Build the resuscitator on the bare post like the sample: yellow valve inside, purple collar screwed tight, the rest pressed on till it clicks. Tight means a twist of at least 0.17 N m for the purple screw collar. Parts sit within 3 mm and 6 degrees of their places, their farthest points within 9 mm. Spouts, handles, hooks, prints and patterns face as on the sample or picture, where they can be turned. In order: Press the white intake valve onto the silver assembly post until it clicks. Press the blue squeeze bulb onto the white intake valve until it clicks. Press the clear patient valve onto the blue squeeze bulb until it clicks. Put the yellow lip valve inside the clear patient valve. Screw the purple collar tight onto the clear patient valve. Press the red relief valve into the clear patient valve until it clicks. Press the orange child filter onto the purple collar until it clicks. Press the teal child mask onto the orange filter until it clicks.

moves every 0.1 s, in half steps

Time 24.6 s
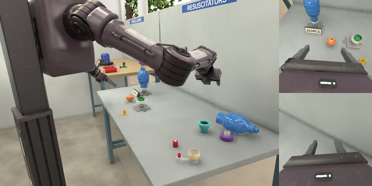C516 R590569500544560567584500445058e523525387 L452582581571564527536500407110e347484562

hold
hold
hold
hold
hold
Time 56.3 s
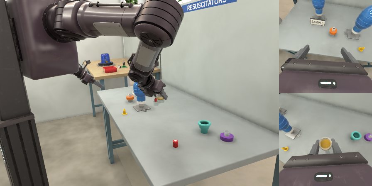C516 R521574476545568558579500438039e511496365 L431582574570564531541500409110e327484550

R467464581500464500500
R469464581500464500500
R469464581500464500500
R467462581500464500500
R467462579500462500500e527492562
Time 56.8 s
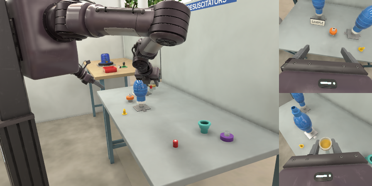C516 R513565500523568569595499469039e519497380 L431582574570564531541500409110e327484550

R467464577500462500500e524484568
R467464577500464500500
R467464577500464500500
R468464575500464500500
R470466571502468502500
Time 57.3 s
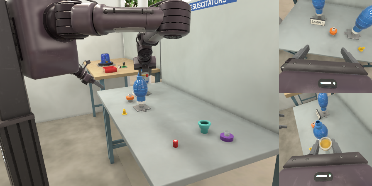C516 R504555522497569573600499504039e524494399 L431582574570564531541500409110e327484550

R475470558502472502500
R480476544500478500500
R488486523500488500500
hold
R502498496502500500500
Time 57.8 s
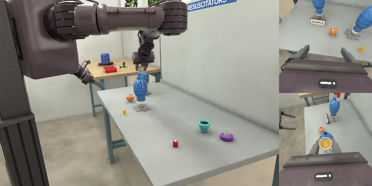C516 R499550533485568571598500521039e525492410 L431582574570564531541500409110e327484550

hold
R500498500
R496500518
R491502539
R488502551
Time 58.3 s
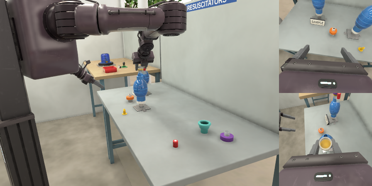C516 R498551537485568572598500521039e525493414 L431582574570564531541500409110e327484550

R488502551
R491506541
R494508527
R497508510
R498510500
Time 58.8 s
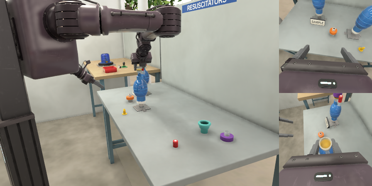C516 R496553548485568572598500521039e523494425 L431582574570564531541500409110e327484550

R500512498
R500512498
hold
hold
R500510496e499500506
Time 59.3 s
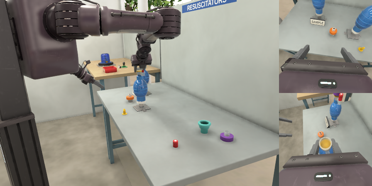C516 R496555548485568572598500521039e523495425 L431582574570564531541500409110e327484550

R500520496e499502506
R500526496496500498500
R500528496
R501532494494500499500
R501538494
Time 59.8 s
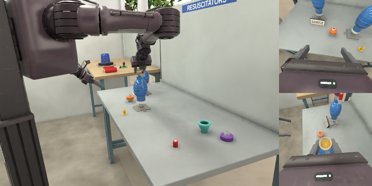C516 R496557548485568572598499521039e523495426 L430582574570564531541500409110e327484550

R501540494492500501500
R501544492
hold
hold
hold
R499526494
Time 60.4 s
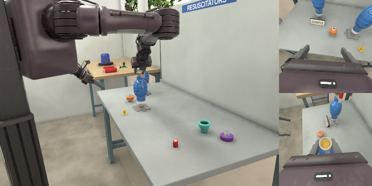C516 R496558548485568572598499521039e522495426 L430582574570564531541500409110e327485550

R499516494496500500500
R500508496498500500500
R500500496
R500496496500500500500
R500494496
